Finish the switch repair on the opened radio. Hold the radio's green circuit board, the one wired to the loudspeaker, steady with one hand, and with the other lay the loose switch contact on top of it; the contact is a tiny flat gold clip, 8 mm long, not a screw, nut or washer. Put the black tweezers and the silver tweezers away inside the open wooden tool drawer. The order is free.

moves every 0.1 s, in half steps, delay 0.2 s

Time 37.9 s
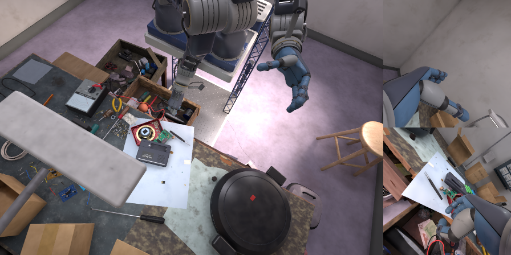C564 R497694364497600495452494412008t514524591i515554592m505537562r492534555e512571373 L546570313426489434435491575080t513510603i518411604m503411605r489410602e548517416

R509494429486512508500
R511500428486512510500
R510502431486512510500
R507502444488510508500
R507502459491506505500
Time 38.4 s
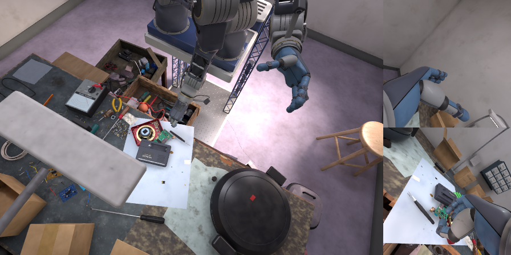C564 R498693346488598484444480419008t514524591i515554592m505537562r492534555e518571376 L546570313426489434435490575080t513510603i518411604m503411605r489410602e548517416

R504500478
R500500494498502501500
hold
R501498502
hold
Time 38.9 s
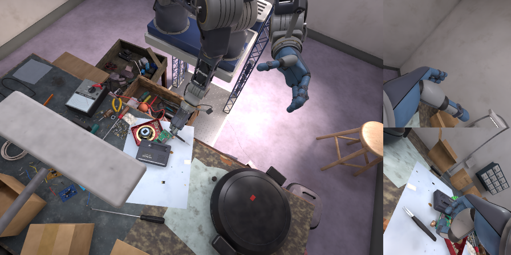C564 R499693340486597481442476422008t514524591i515554592m505537562r492534555e520574375 L546570313426489434435490575080t513510603i518411604m503411605r489410602e548517416

hold
Lt504498501i500498499
Lt528480501i501489495m500493499r500498499
Lt548455491i503481490m500482495r499490496
Lt544433474i504472480m500473490r497480490
Lt513426461i503480484m500474487r497477487
Lt487444468i502488489m500480486r497480485
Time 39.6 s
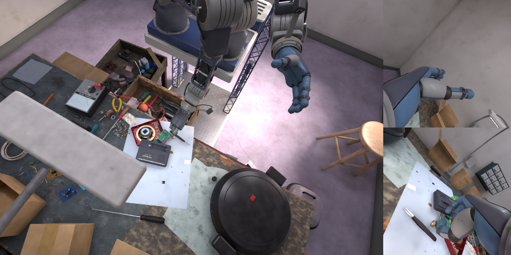C564 R499693340486597481442476422008t514524591i515554592m505537562r492534555e520574375 L546570313426489434435490575065t561470595i520393594m503392601r488399598e548517416

hold
Lt490491496i500501501m500496496
Lt496503504i495519515m500517512r500506505
Lt494516509i491547524m500557517r502541518
Lt486528509i494566517m501583490r505576501
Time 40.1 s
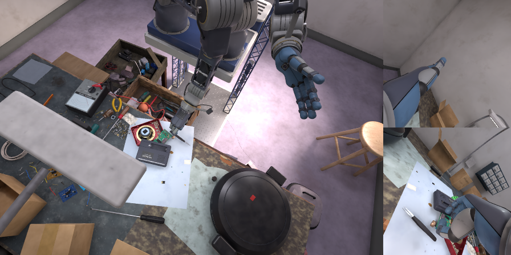C564 R499693340486597481442476422008t514524591i515554592m505537562r492534555e520574375 L546570313426489434435490575022t550416566i521387589m503377591r485381585e548517416

Lt476536501i498557505m502566464r506574468
Lt476533494m501532460r503543459
Lt483522494i500509498
Lt491510497i500501500m501501493
Lt494504496r500500495
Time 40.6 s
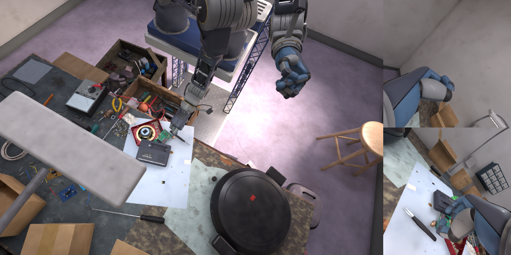C564 R499693340486597481442476422008t514524591i515554592m505537562r492534555e520574375 L546570313426489434435490575000t526457571i515465603m505463565r491467561e548517416

R502502499502500499500 Lt495503497i499495501m500500499r500500496
R506510498507498494500 Lt499501498r500499497
R509520495512498490500 Lt498501498
R510528493517500487500 Li500502500
R511534495516500489500 Li500501500
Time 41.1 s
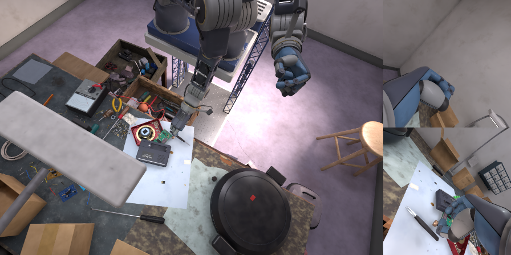C564 R500696339489598485442482421008t514524591i515554592m505537562r492534555e518574374 L546570313426489434435490575000t519462569i515460604m505463562r491466556e548517416

R508542498509500493500 Li500502500
R504544501 Li500499500
R501536502 Li500499500
R501526502 Li500498501
R501520502
